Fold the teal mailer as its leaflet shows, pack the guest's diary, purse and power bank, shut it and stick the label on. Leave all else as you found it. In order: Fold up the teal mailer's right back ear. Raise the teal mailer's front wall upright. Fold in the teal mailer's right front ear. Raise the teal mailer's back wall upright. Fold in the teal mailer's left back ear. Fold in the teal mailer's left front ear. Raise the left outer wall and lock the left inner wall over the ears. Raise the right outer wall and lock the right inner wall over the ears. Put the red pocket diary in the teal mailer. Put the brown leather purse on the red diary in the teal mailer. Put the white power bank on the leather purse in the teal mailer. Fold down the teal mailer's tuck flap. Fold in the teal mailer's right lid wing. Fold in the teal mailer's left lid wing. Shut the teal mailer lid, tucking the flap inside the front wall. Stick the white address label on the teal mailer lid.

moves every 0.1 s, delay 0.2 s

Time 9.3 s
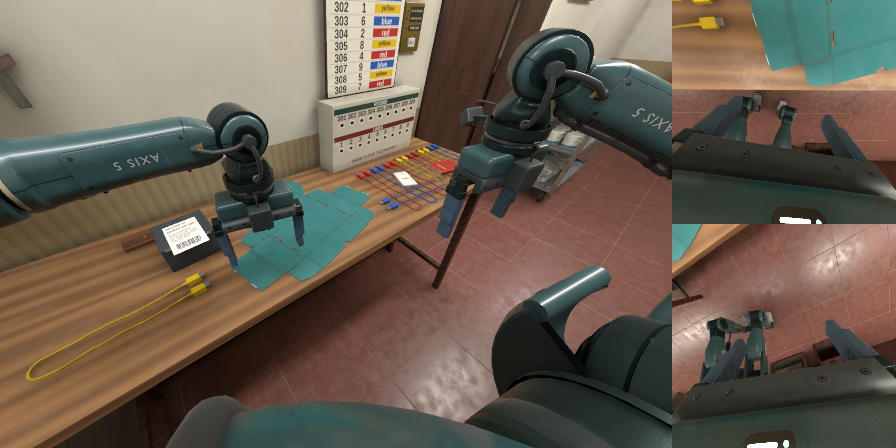C540 R554562324500600501591500541110e617535291 L469580325500600500591500541110e411526276 E476540

hold
R500497500 L500497500
R500490500e500491500 L500490500e500491500
R500484500e500483500 L500483500e500483500
R500482500e500481499 L500482500e500480500
R500488500e500487499 L500488500e500487500
Le500494500
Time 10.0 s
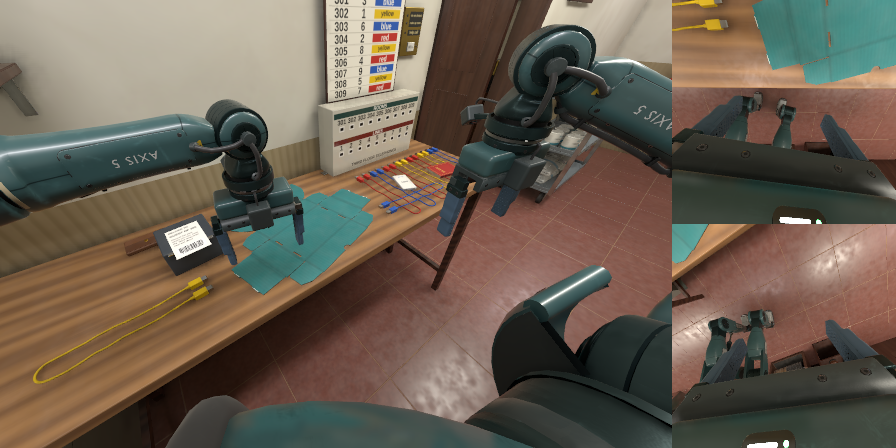C540 R554561324500600501591500541110e617534291 L469580325500600500591500541110e411525276 E476540

hold
hold
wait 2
L501500500
L504501499500499498500
L509501498499499494500
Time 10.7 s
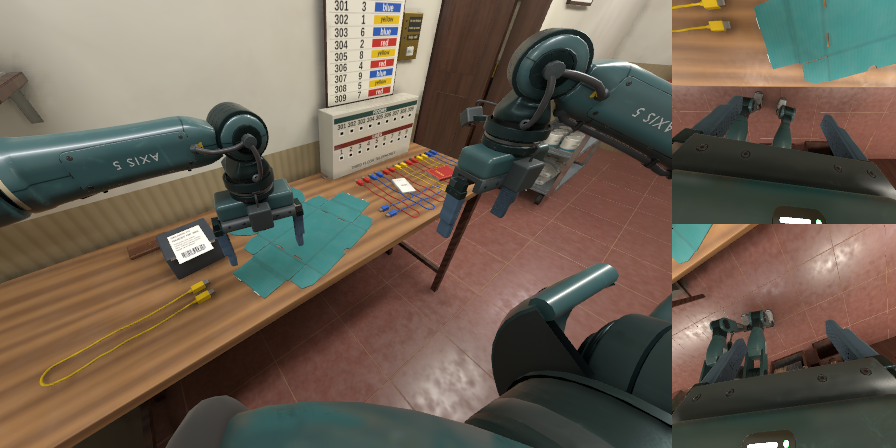C540 R554562324500600501591500541110e617534291 L469580325500600500591500541110e411526276 E476540

L515501497498498490500e498503500
L521502496497497487500e497503499
L526501495496495484500e497504499
L531498494495494481500e496507499
L536493494494492478500e496507499
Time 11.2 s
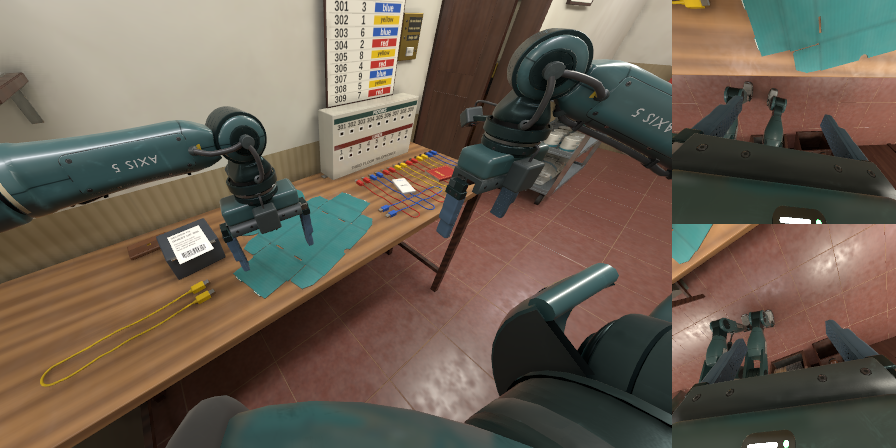C540 R554562324500600501591500541110e617535291 L477581323516599497589487544110e410528276 E476540

L539488495493490475500e496507499
L541483497491487473500e493510497
L541476500490485470500e495511499
L539469504488482468500e494512498
L534463511485479467500e493513497
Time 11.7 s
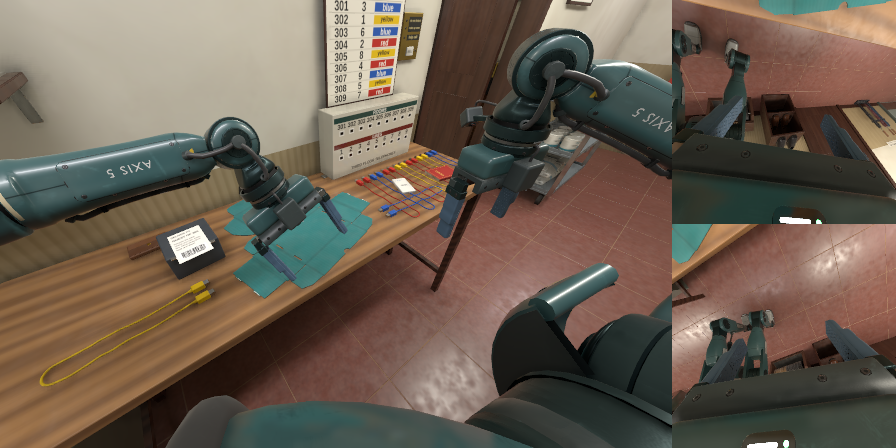C540 R554562324500600501591500541110e617535291 L497575320559581492566459563110e407532275 E476540

L527458518483477466500e492513496
L518457525480475466500e492515497
L508458534477472466500e492515496
L496461542475470467500e492514495
L483468548472469468500e493517495
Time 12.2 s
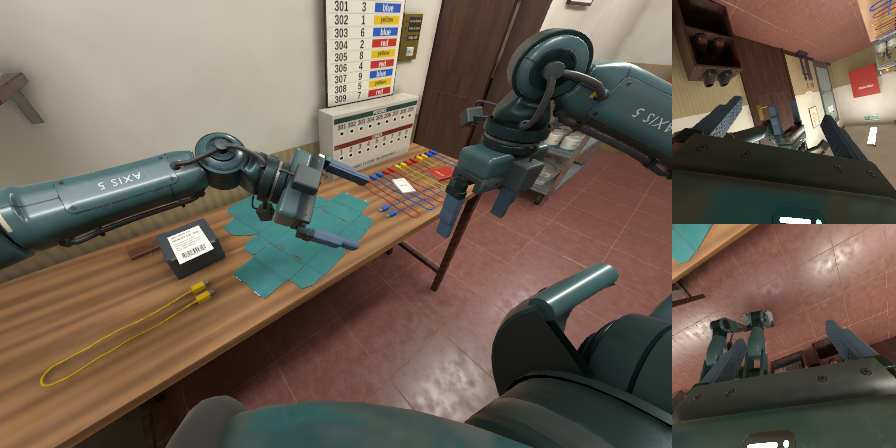C540 R554562324500600501591500541110e617535291 L512554329595530508504463593110e404539273 E476540

L470473551469469467500e491516493
L458480549468471467500e490515492
L451487545467473469500
L446495541466475470500
L444507534465477470500
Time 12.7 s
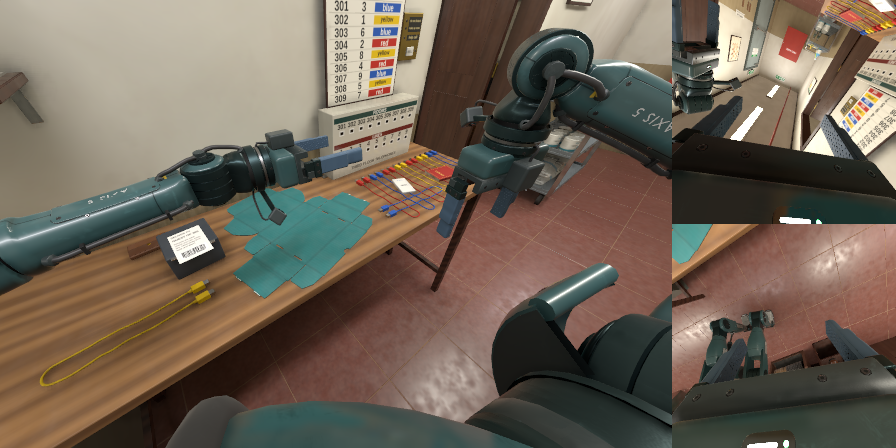C540 R554562324500600501591500541110e617534291 L498538355583492555450532580110e399546270 E476540

L445518527464478471500e491516490
L449527519464480473500e492517490
L455535511463483474500e492514490
L460539502464485475500e492512490
L462541493463485478500e490506489
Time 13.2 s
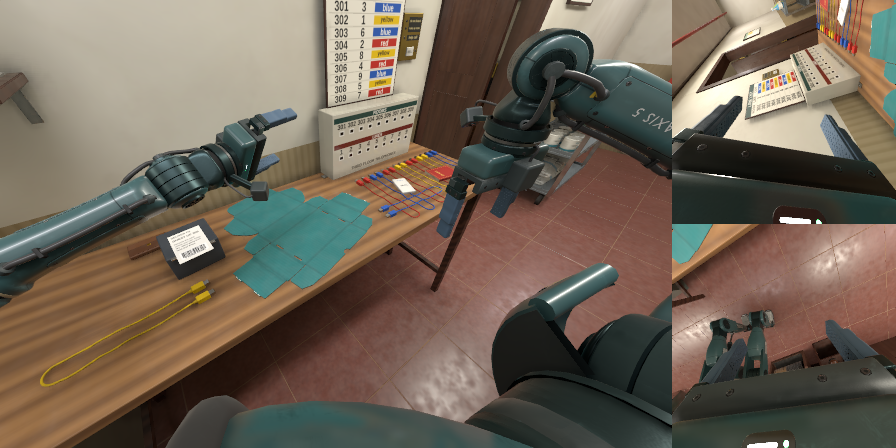C540 R554562324500600501591500541110e617535291 L469546371551506586464592515110e394553264 E476540

L460539485463485483500e487497488
L458533479466484488500e485491487
L459527475469484491500e485487487
L462522472472484493500
L466518469474485495500
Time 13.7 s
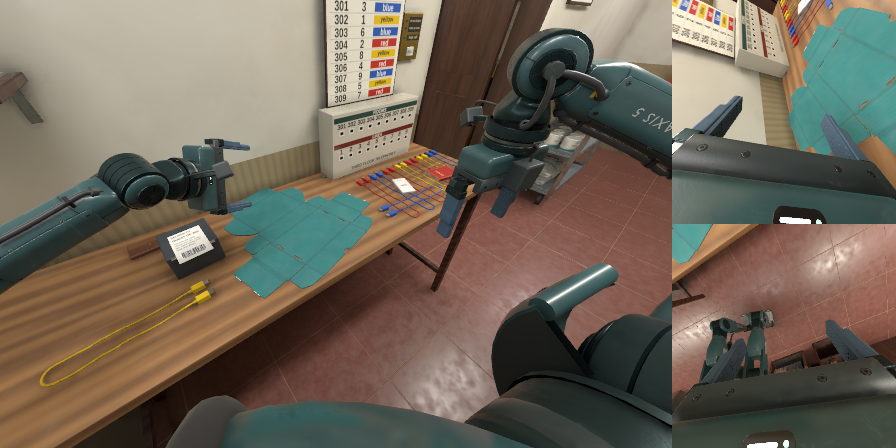C540 R554562324500600501591500541110e617534291 L447566365535548580502585448110e386552257 E476540

L471515469476487496500
L475512469479488496500
L479509471482490497500
L482506474484491497500e493489492
L486504478487492498500
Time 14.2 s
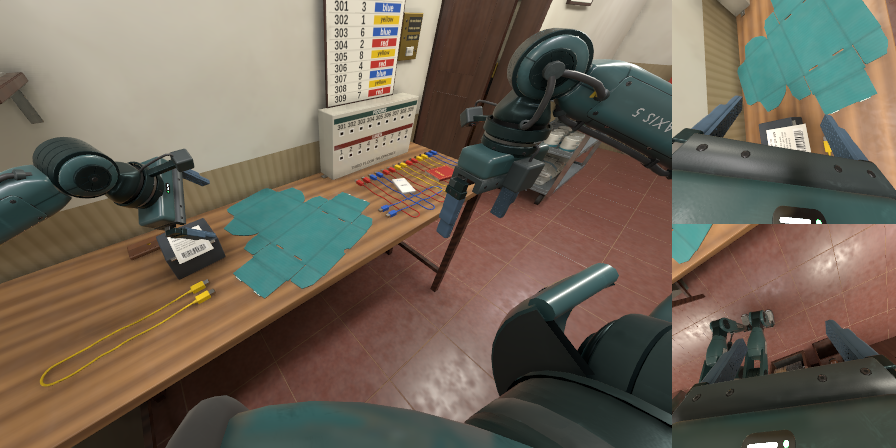C540 R554562324500600501591500541110e617534291 L431575348523577559526553420110e381548251 E476540

L489503482490494499500
L492502486492496499500
L495501491495497499500
L498500496498499500500
L500500499
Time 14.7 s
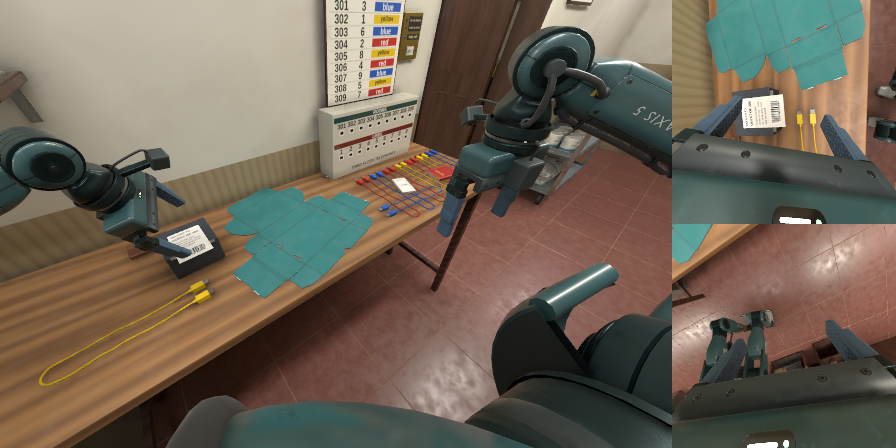C540 R554561324500600501591500541110e617534291 L424576338520587544538535414110e379544248 E476540

hold
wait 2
R498500499499500501500
R493501497497499503500
R489502495495498505500
R484503493493498506500
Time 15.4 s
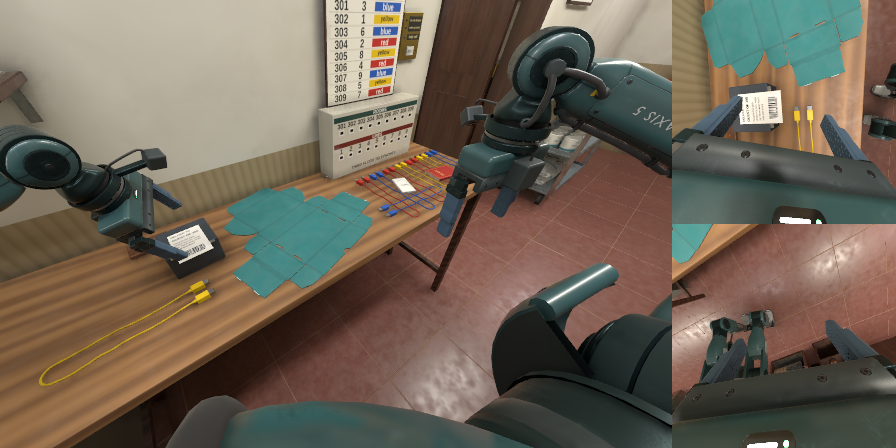C540 R553561323499600500591501541110e617534292 L424576338520588544538534414110e378544248 E476540

R479503491492497508500
R475503489490497511500
R470501488487498513500
R466499486485499515500
R462496485483500517500
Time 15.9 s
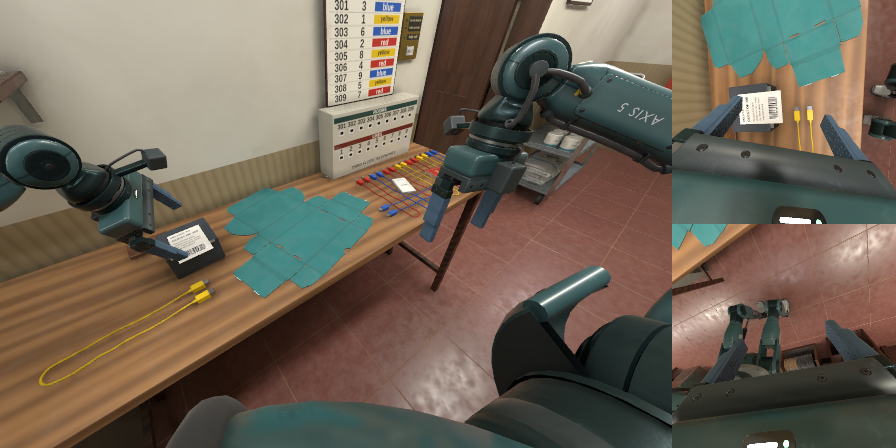C540 R542563319484597484587522544110e615531294 L424576338520588544538534414110e379544248 E476540

R459492485481502518500e493498511
R455488486479504519500e492500513
R452484489477507521500e491501513
R450480494475510521500e491501513
R450477502474513521500e488502515
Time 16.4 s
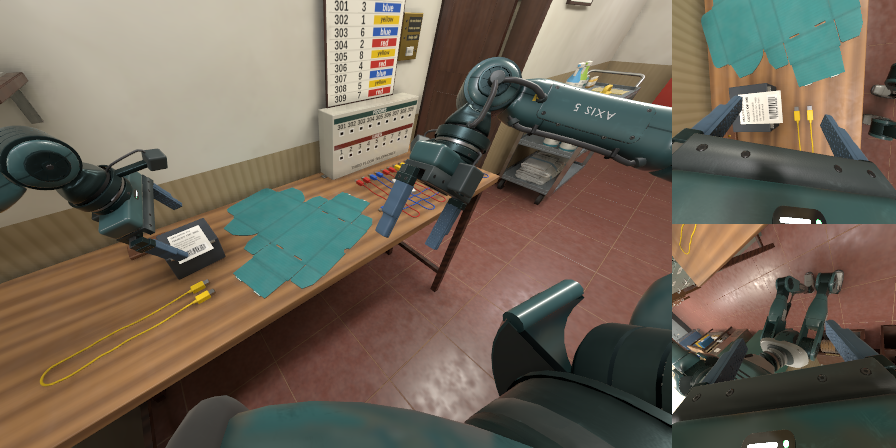C540 R520559311454575454574562526110e611530301 L424577338520588544538534414110e379544248 E476540

R450475511472516520500e487505516
R451477521470520518500
R453481533469523515500
R455489544466526512500
R459500554465529509500
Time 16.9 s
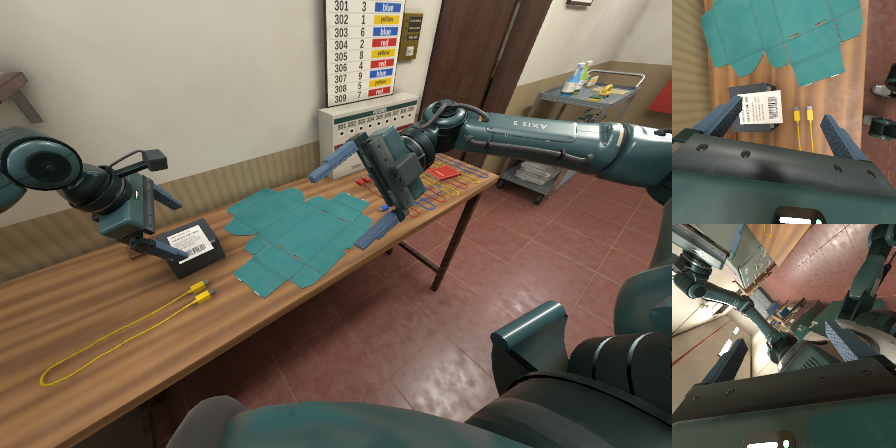C540 R493547316419525446546583468110e603532310 L424577338520588544538534414110e379544248 E476540

R465512563463532504500
R472525569459533500500
R481536572456533497500
R491544571453533494500
R501545565451532493500
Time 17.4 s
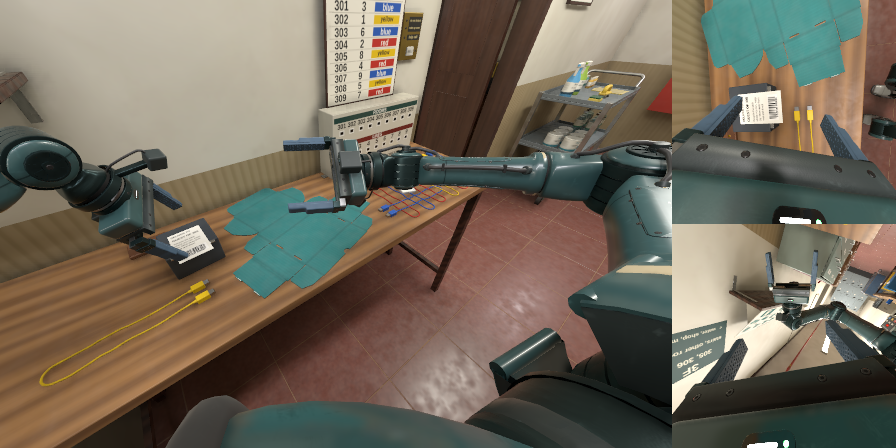C540 R474553348400494494503538408110e594543317 L424576338520588544538534414110e379544248 E476540

R510543555451531495500
R516539547451530497500
R520534537451529499500
R523528528453528500500
R523525519456527501500e498502501
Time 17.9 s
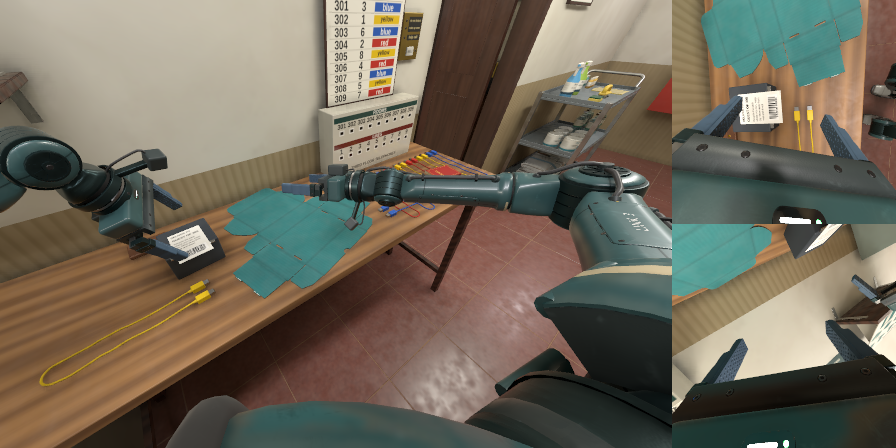C540 R477576378413523543451455425110e590547319 L424577338520588544538534414110e378544248 E476540

R523522511459527502500e499504500
R523521504461526502500e499504500
R521517498463525502500
R519515493466523501500
R517511490469521501500
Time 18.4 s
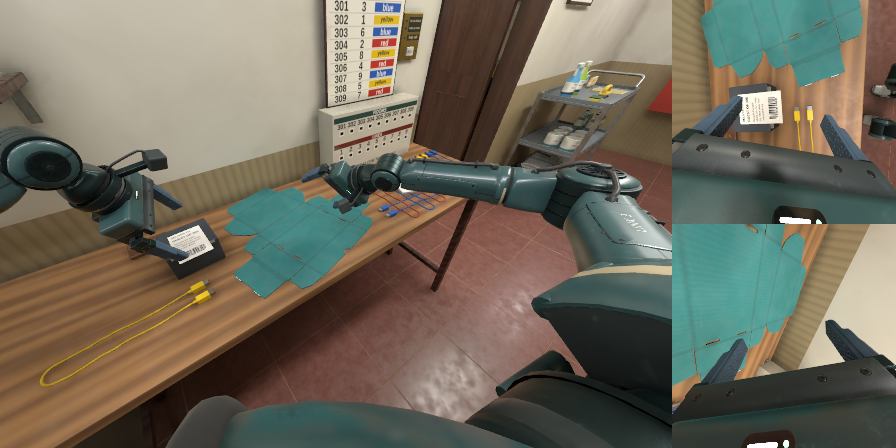C540 R489589385435560547436424508110e589548320 L424577338520588544538534414110e378544248 E476540

R515508487472519500500e498501501
R513506485475517500500
R511506485478514499500
R510503487481512499500
R507501488485510499500
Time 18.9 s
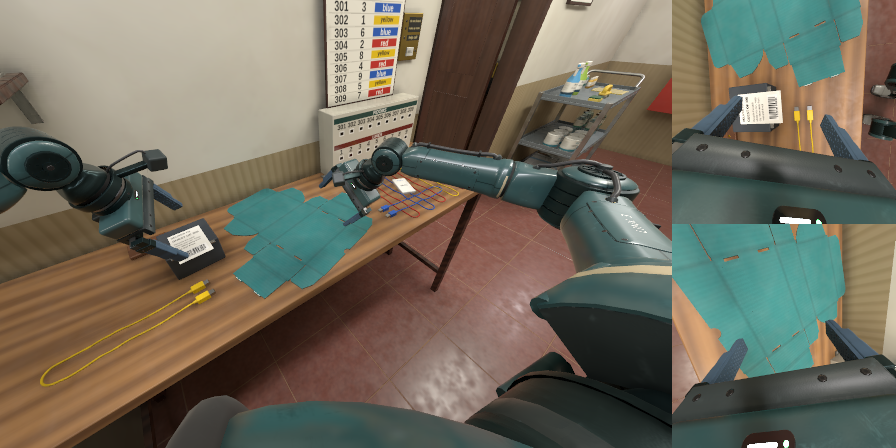C540 R497594378449581529450445567110e589548320 L424577338520588544538534414110e378544248 E476540

R506501489488508499500
R505501491491506499500e498503501
R503500495494504499500
R501500497497502499500 L500500500
R500500499499500500500
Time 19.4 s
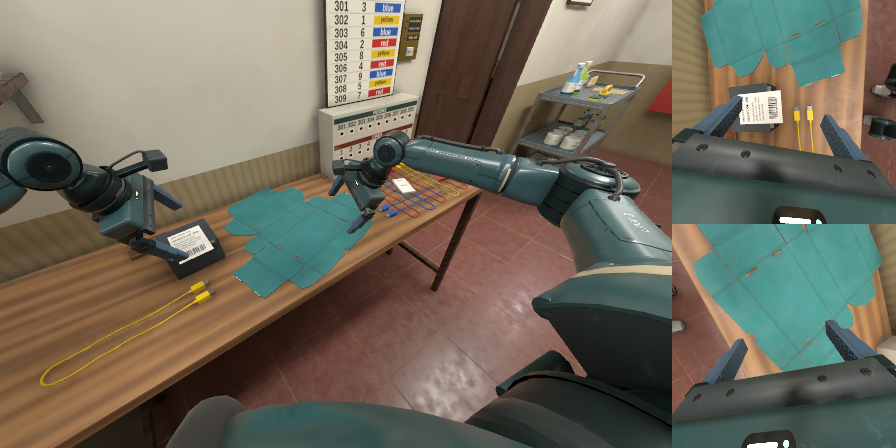C540 R501595372454587516462464585110e589548320 L424577338520588544538534414110e378544248 E476540

hold
hold
hold
hold
B500498502
B500494504
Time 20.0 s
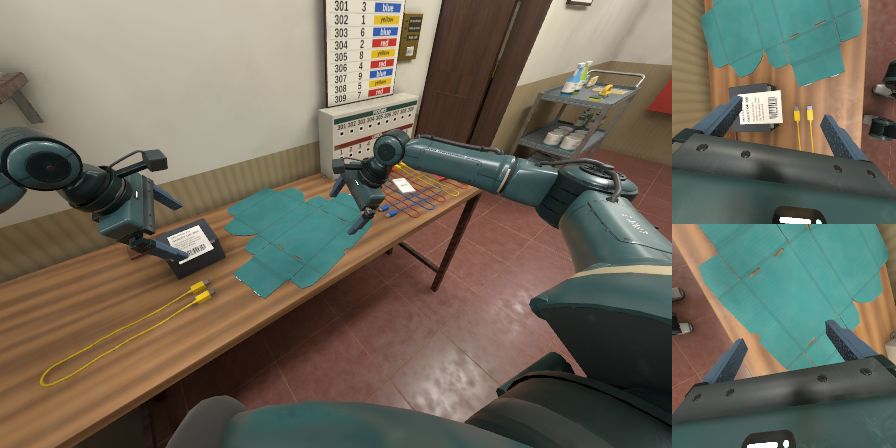C540 R501595372454588515462466586110e589548320 L424577338520588544538534414110e378544248 E476540

B500491506
B499488508
B499485511
B499482513
B500480515
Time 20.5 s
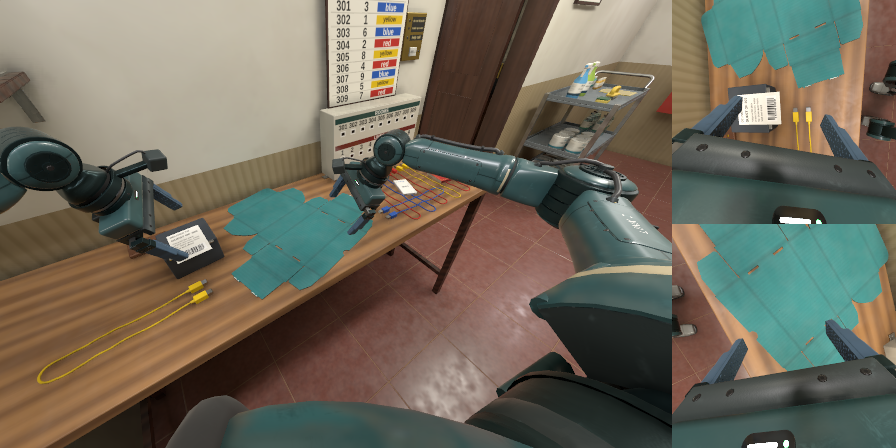C540 R501595372454588515462466586110e589548320 L424577338520588544538534414110e379544248 E476540

B500477516
B499474518
B499471520
B499470522
B499468523
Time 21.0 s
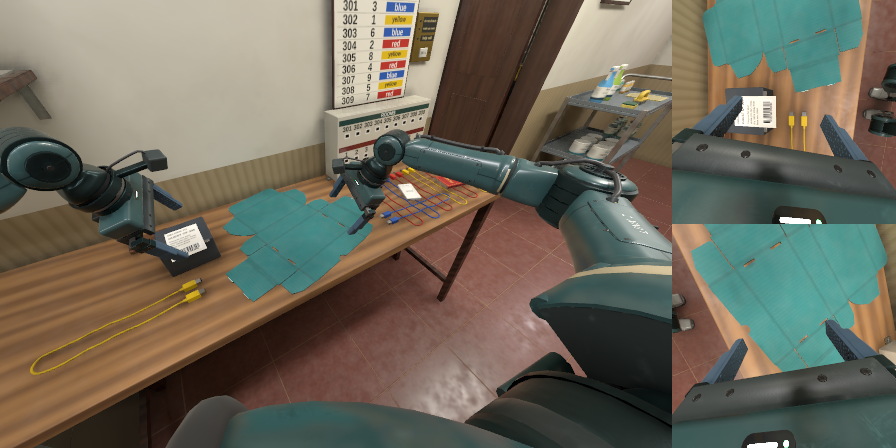C540 R501595372454588515462466586110e589548320 L424577338520588544538534414110e378544248 E476540

B499466524
B499465525
B500463526
B500462527
B499461528
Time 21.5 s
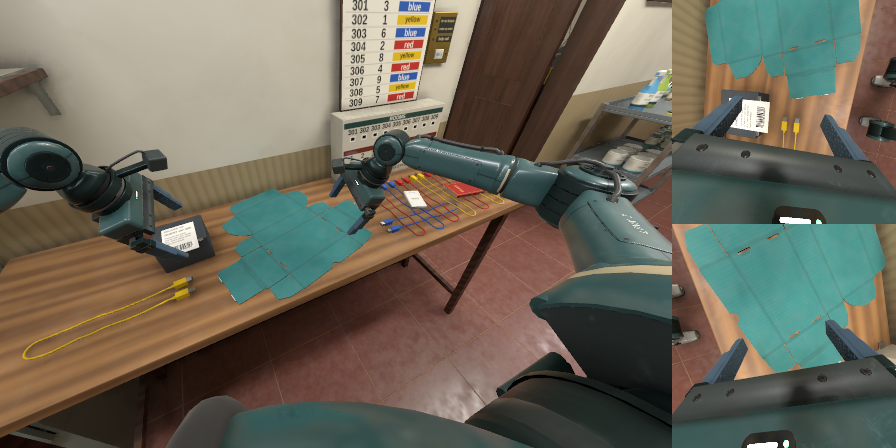C540 R501595372454588515462466586110e589548320 L424577338520588544538534414110e378544248 E476540

B499461528
R500499500 B499461528
B499461528
B499461528
B500461527
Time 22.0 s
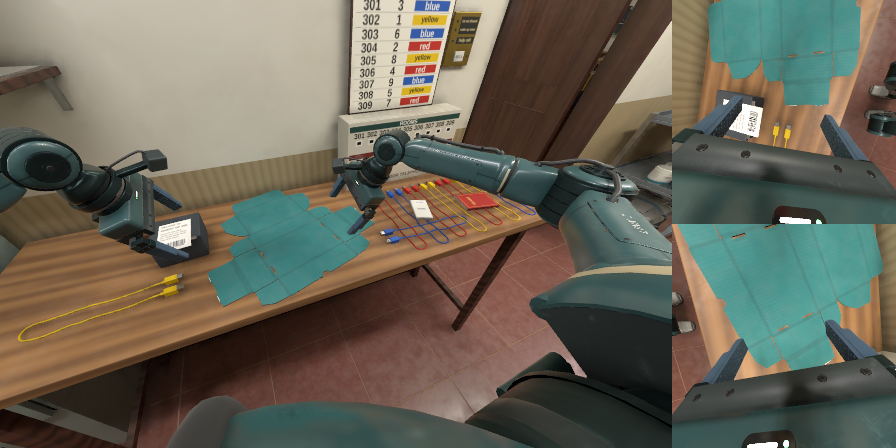C540 R501595372454588515462466586110e589548320 L424577338520588544538534414110e378544248 E476540

B500462527
B499464526
B499465526
B499466524
B499468523
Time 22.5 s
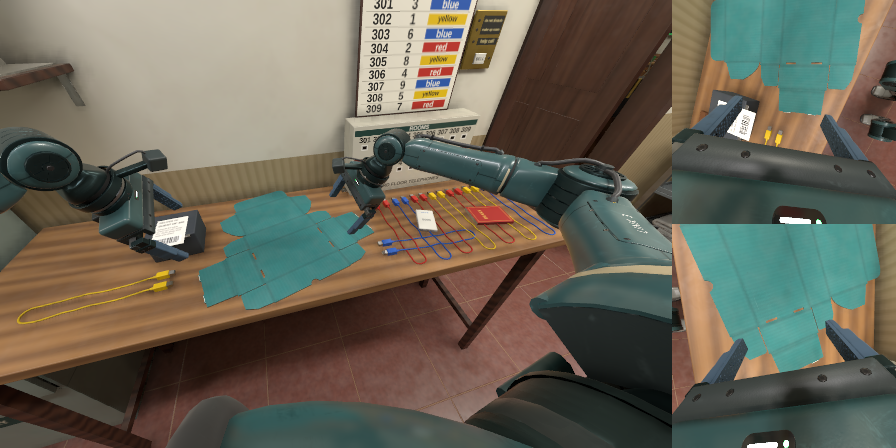C540 R501594372454588515462466586110e588548320 L424577338520588544538534414110e378544248 E476540

B499470521
B499472520
B499474518
B500477516
B500480515
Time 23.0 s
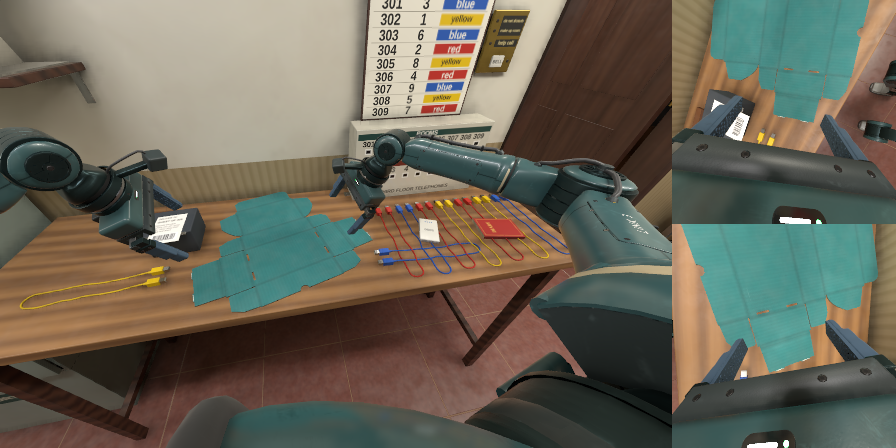C540 R501595372454588515462466586110e588548320 L424577338520588544538534414110e378544248 E476540

B500483513
B499485510
B499488508
B499492506
B500495504
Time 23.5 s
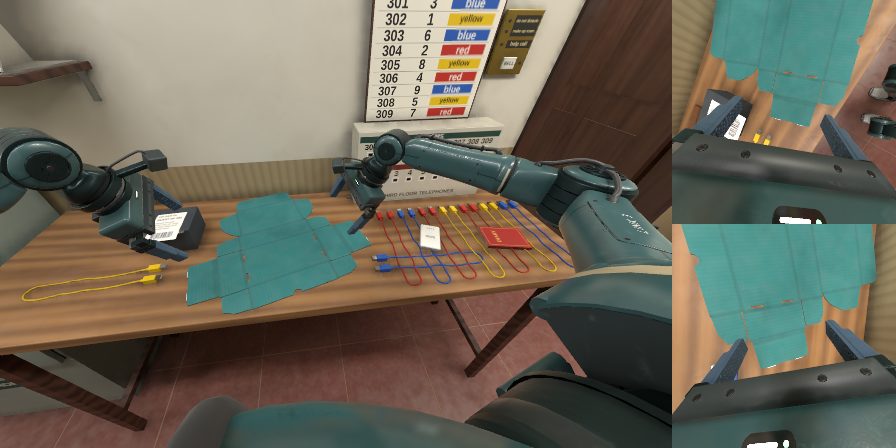C540 R501595372454588515462466586110e588548320 L424577338520588544538534414110e378544248 E476540

hold
hold
hold
hold
L503517500500500500460
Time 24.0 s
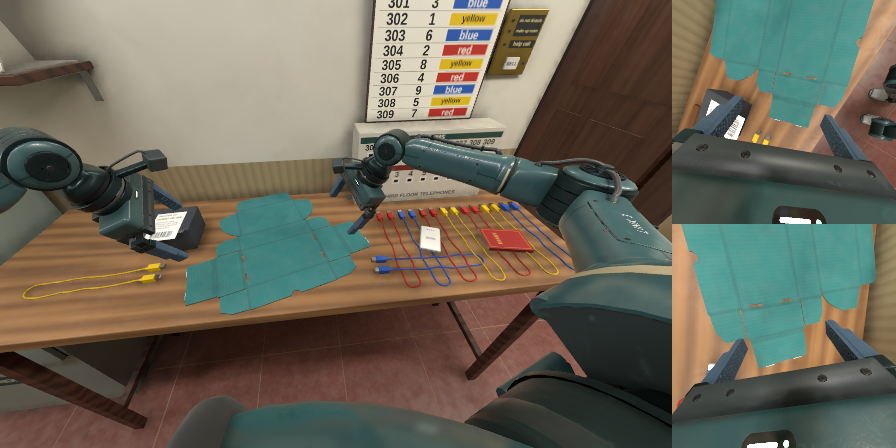C540 R501595372454588515462466586110e589548320 L424577338520588544538534414110e379544248 E476540

L506534500500500500460
L507541500500500500460
L506537500500501500460
L504522500500501500460
L501508499500500500460
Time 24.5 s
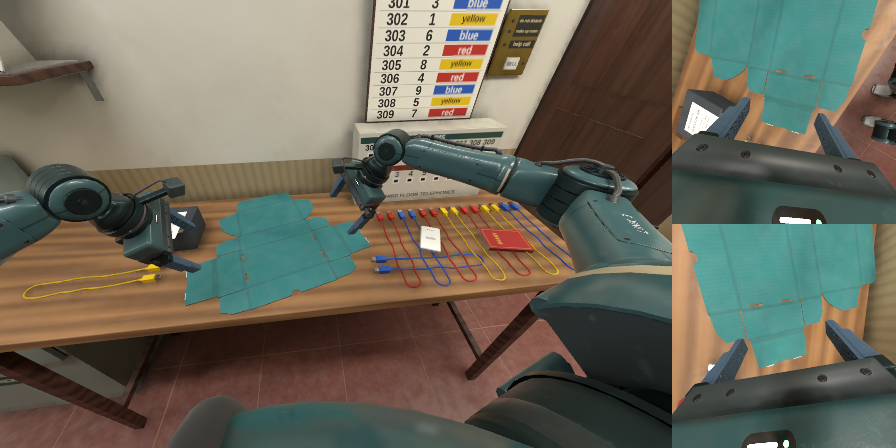C540 R501595372454588515462466586110e589548320 L427592338520588544537534414082e379552248 E476540

L500501500500499500460
L499500500500500500463
hold
hold
hold
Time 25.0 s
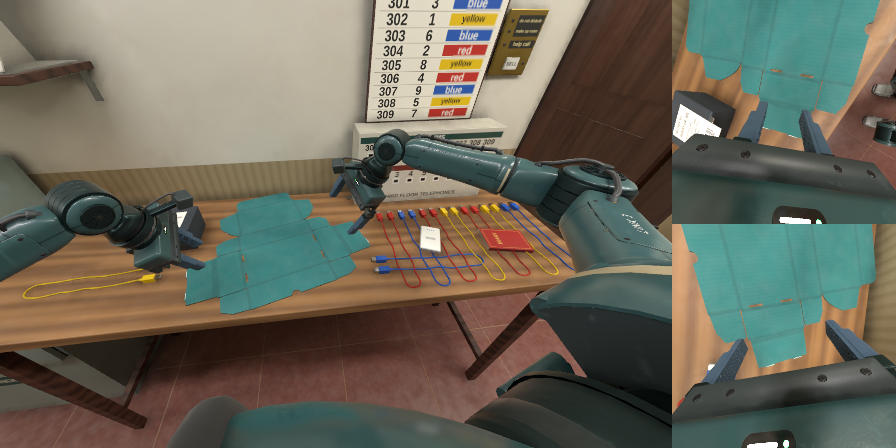C540 R501595372454588515462466586110e589548320 L427594338520588544537534414037e379553247 E476540

hold
E502499
E519490
E547475
E575460
E587453
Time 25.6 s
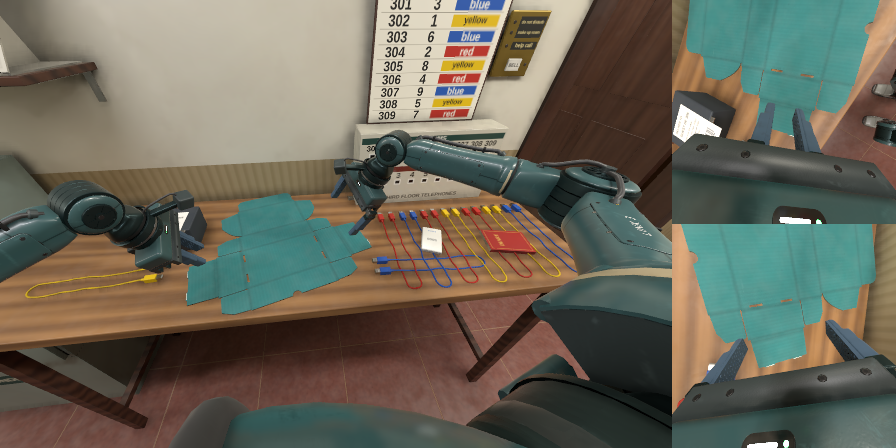C539 R507595371455588517465466587110e592549316 L431595340522588543534534412027e380553252 E478539

E576459
hold
hold
hold
hold
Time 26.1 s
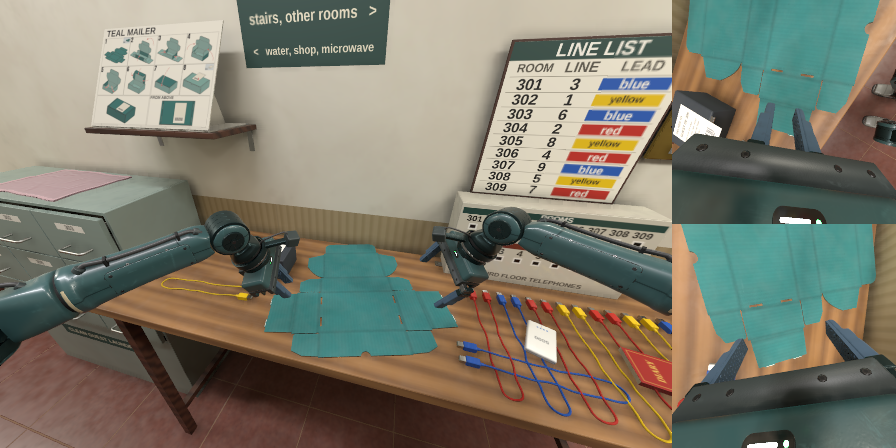C528 R559600357464588532499466594110e619554275 L477600355536588532500534406027e398558291 E499527

hold
hold
hold
R501505509502502497460 L499509516503497506500
R503510517504504493460 L498518532507494512500
R503514521505504491460 L499521539509494514500
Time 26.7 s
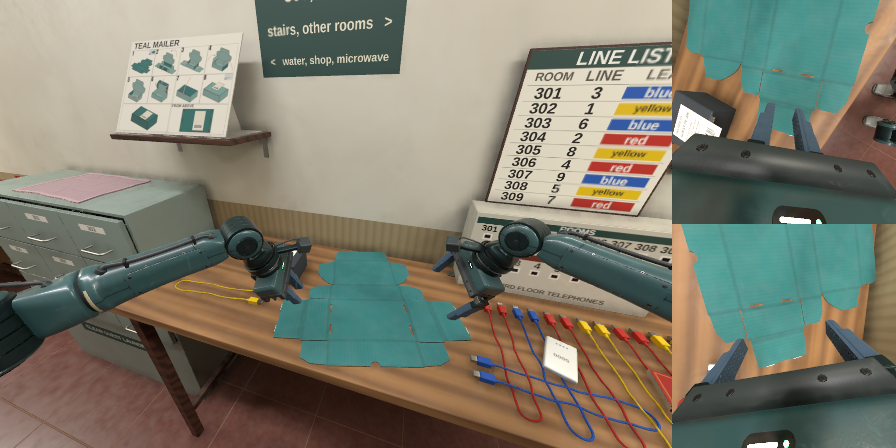C527 R561601358467588534501464593108e619554274 L479601358533588534499536407027e401558294 E500527

R504513520505504492460 L498520539509494513500e529498515
R504512520505505492460 L497520539509494513500
R503512520505505491460 L497522538508494513500
R503512520505504491460 L498529534506495510500
R504512520505504492463 L499534528505497507500
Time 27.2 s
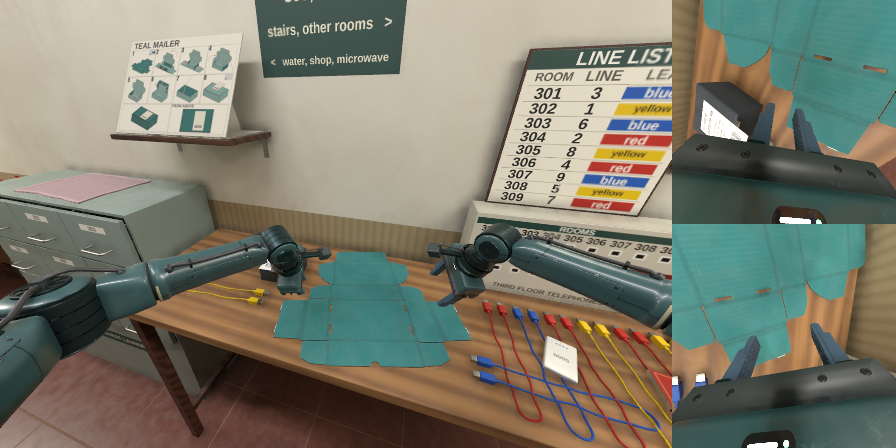C527 R563608368484588544503456590063e613556281 L478613379507587549499549413027e418559302 E500527

R504512520505505492500 L499530517
R503515521505505492500 L500520506
R502524522504503493500 L500510501
R502532522503502495500 L500507500
R502530514e487509507
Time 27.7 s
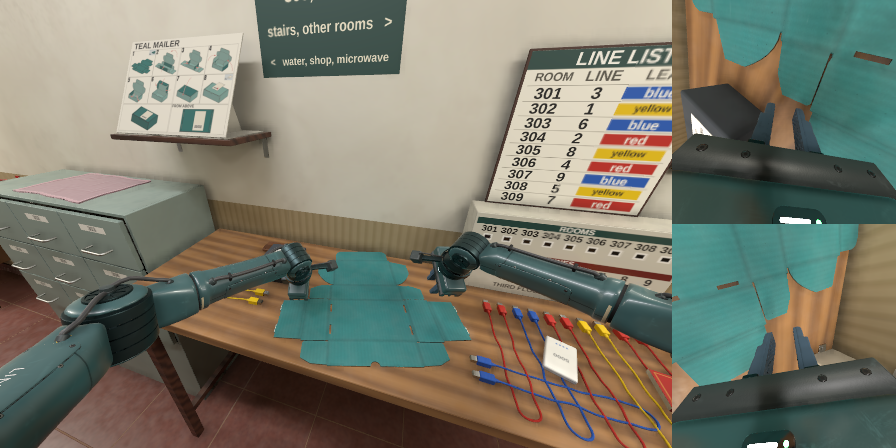C527 R565617380500585552503448585026e605560288 L478624387500585553498553415026e427564304 E500527

R501520505
R500509501
R500505500
hold
hold
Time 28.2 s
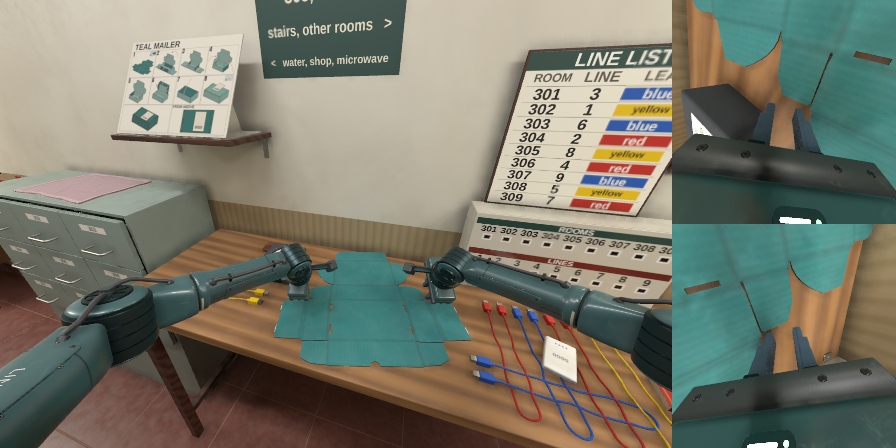C527 R565625384503585553502447585025e601563291 L478624387500585553498553415026e427564304 E500527

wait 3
R499504498 L502505496
R497502494499501500500 L503503493
R490502489499502500500 L496502490499501500500
R482502484500503500500 L488502489499502500500
R478502481500503500500 L481502489499503500500
R478502480499502501500 L480502489
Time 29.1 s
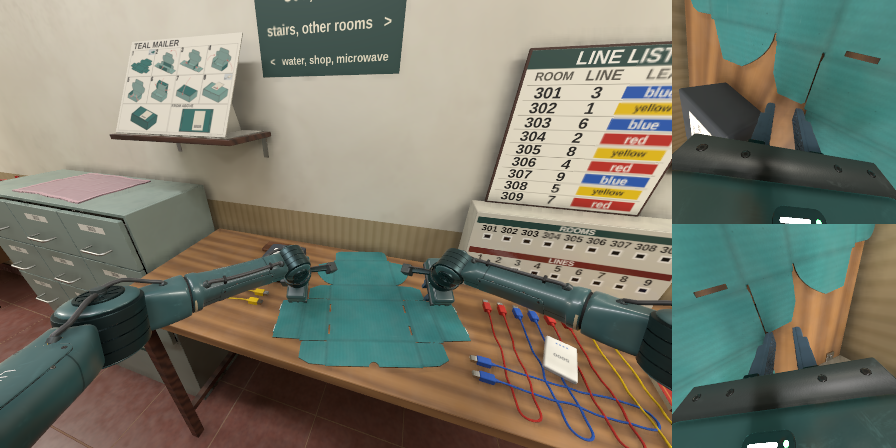C527 R562625380505584553505446584025e601563290 L476624384501585553497553416026e422564302 E500527

R482502479499502501500 L483502485499502501500
R486502477 L487502482499502501500e478496492
R488502475499501500500 L490503480
R491501477498502501500 L494501481500501500500
R496492489495504503500 L506493491500503496500
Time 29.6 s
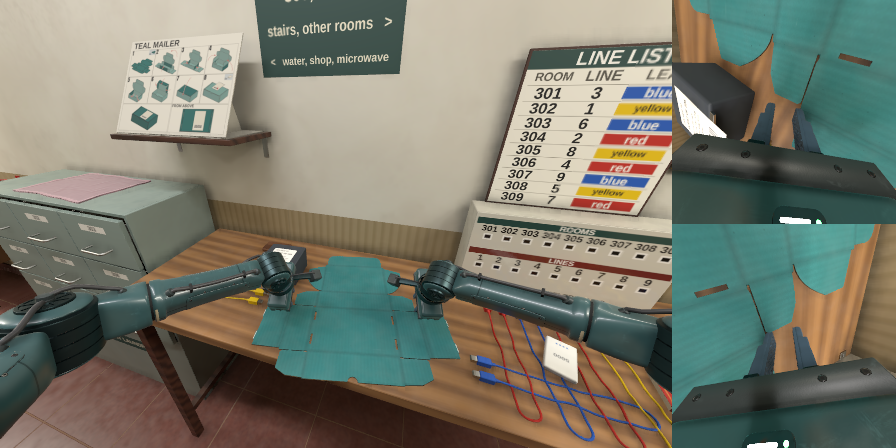C527 R553625368507584553508446584025e604564288 L468623376503585553494553416026e410563298 E500527

R500483501492508505535 L521484502500506492500
R498484506493512507500 L537484507502508488500
R498494503495515507500 L544493504503509486500
R498500502497516507500e493500505 L545499503503510485500
R497501501497517507500 L545499503503511485500
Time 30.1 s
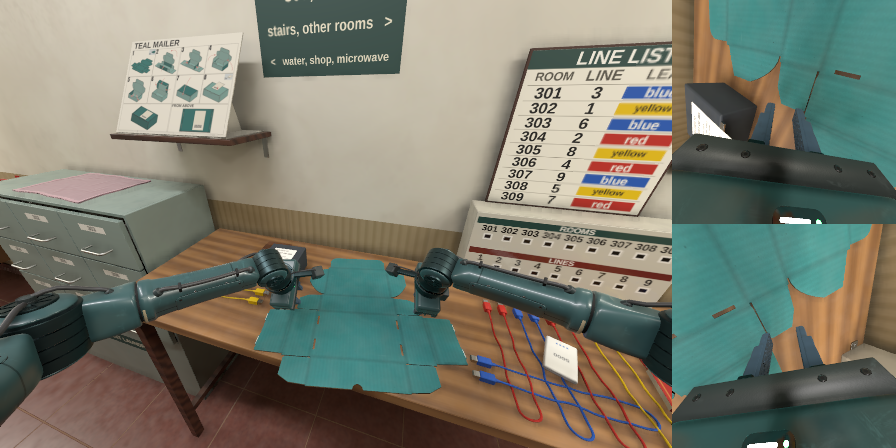C527 R552620366507590543527457586043e602562289 L480618375521581554493557418027e410564298 E500527

R497500501498517507500 L542501502503510486500
R498501500498517507500 L534506501502508489500
R497501500498516508500 L520512501501504493500
R497500501498516508500 L507515500
R497501501497517507500 L501511500e501502499
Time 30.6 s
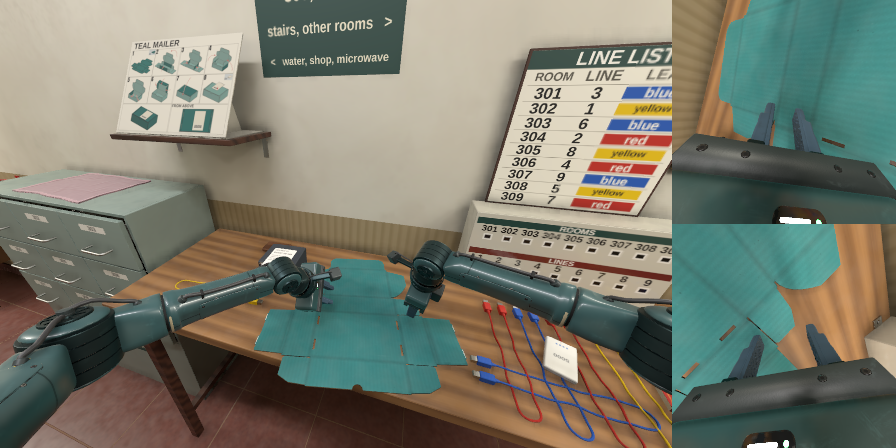C527 R550620367507593536558467574061e598564291 L499621376546572552493561421027e417571298 E500527

R497501501497517507500
R497502501497516507500
R497501502498516507500
R496501502498516507500
R497501501498517507500e496501502
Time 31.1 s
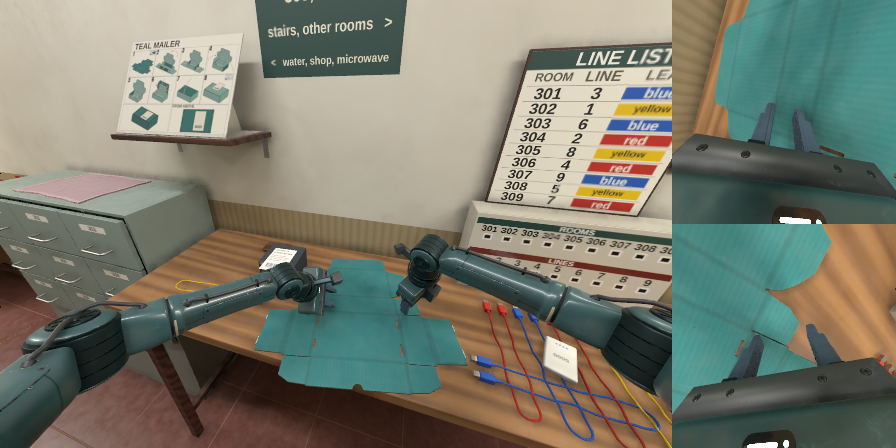C527 R548620367505595530582479554061e595566293 L499622376547571552494562422026e417571299 E500527

R497501501498517508500
R497501502497516508500
R496502501497516507500
R496501501498516507500
R497501501498517507500
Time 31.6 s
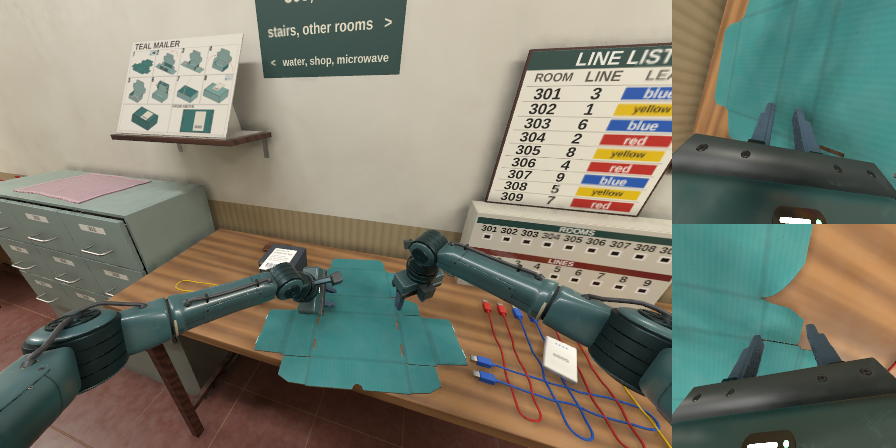C527 R547621368500597524596494526061e593567294 L499622376547571552494562422026e417571299 E500527

R497501502497517507500
R496502502497516507500
R496504502498515507500
R498514501499511505500e499504499
R499522501499505503500
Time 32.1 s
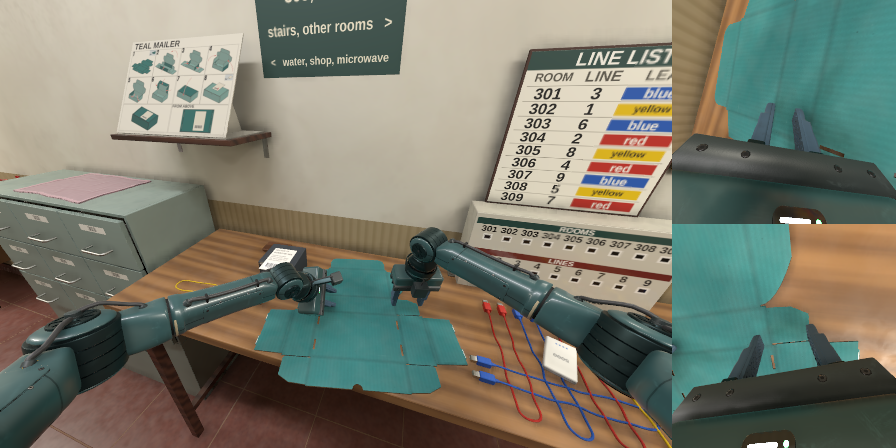C527 R545622368494598520600507495061e591569294 L500622376547571552494562422026e417571299 E500527

R500517501500502501500
hold
hold
hold
hold
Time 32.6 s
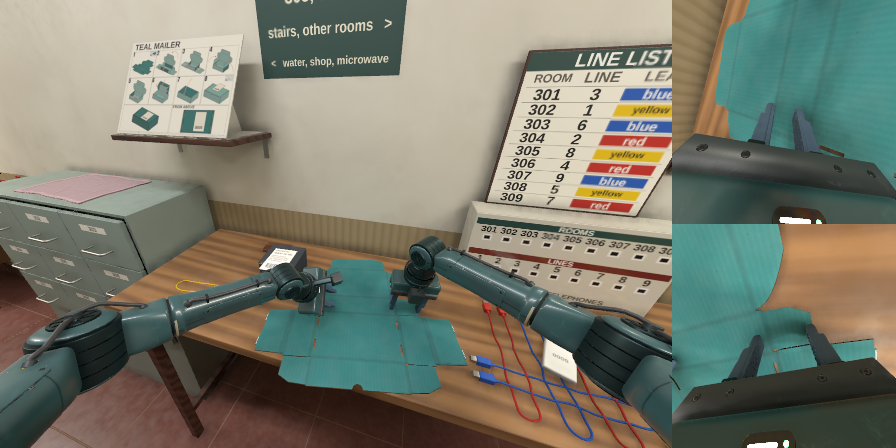C527 R544626368493598520599509489061e590571294 L500622376547571553494562422026e417571299 E500527

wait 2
R510500503499499501500
R518496505499498501500
R517501504
R505507502
R500508501
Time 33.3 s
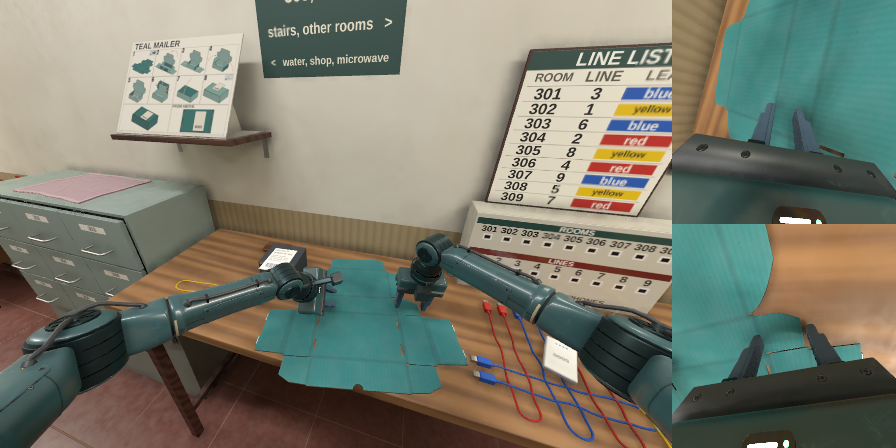C527 R549626369492598519599510491061e592570294 L499622376547571552494562422026e417571299 E500527

hold
hold
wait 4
R493502502 L500508499
R487501504500501501500 L500509499
R487499504501501504500
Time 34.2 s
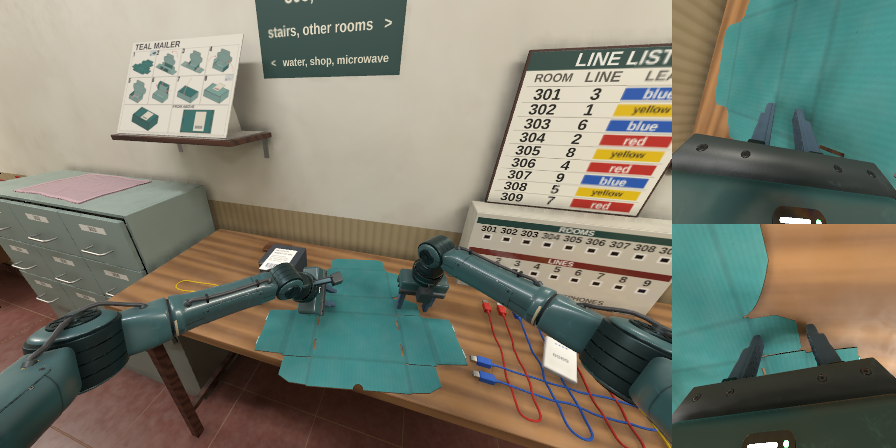C527 R549627370493598519599509491061e591570294 L500622376547571553494562422026e417571299 E500527

R494496502501500507500
R495492501501499511500
R495490501501499512500
R494489501501500514500
R493488501501499515500
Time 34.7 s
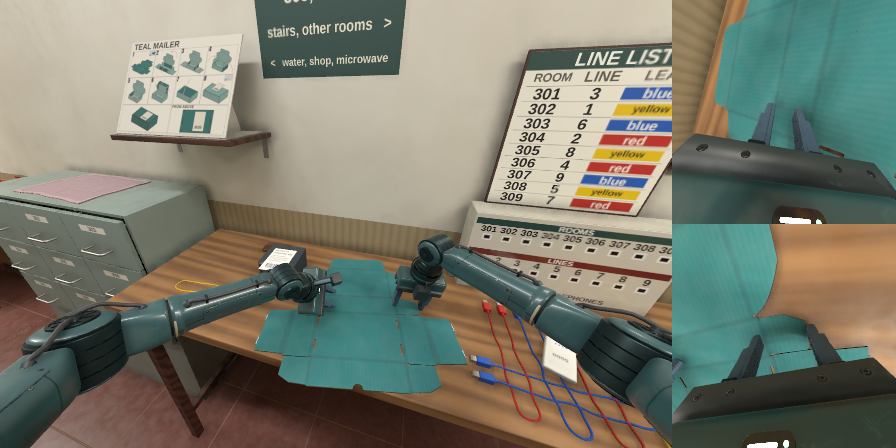C527 R547625370483596520598519490061e593571293 L499622376547571553494562422026e417571299 E500527

R491487501501499516500
R488486501501499515500
R481482502500499514500
R472481502500499512500 L501509499499501500500
R464487503500499508500
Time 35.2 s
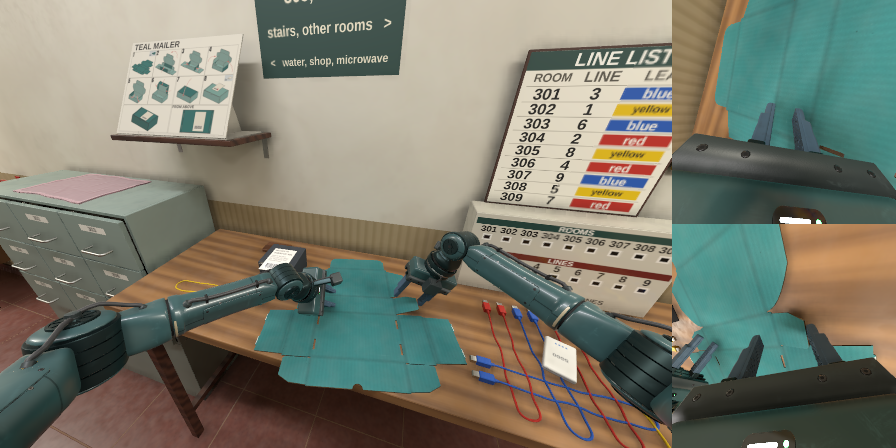C527 R545617371461589522590542490062e597572290 L499623376546571553494562422026e417571299 E500527

R460498503 L502509499
R461514504e482505508
R467529504
R480542504
R484529504501499502500
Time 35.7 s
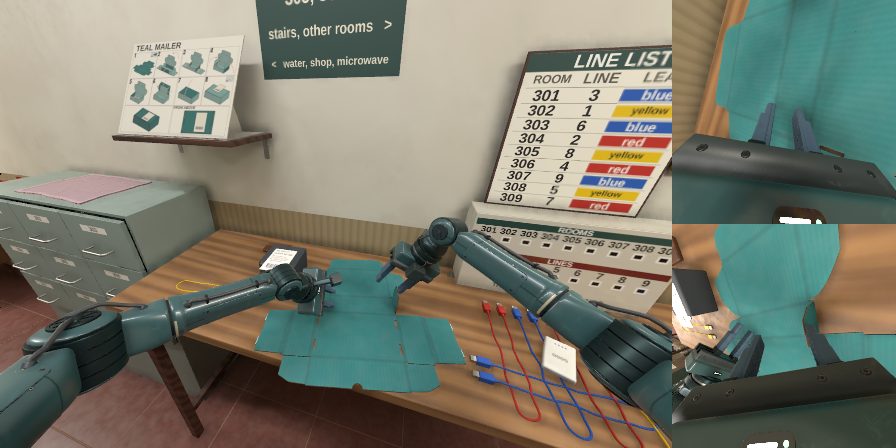C527 R530611372454586522587549491061e589572295 L500622377547570553494563422026e417571299 E500527

R492517501
R499504500501500500500
R509485498500500496500
R519468495499501491500 L503508499
R527462488500501489500 L511506499499499500500
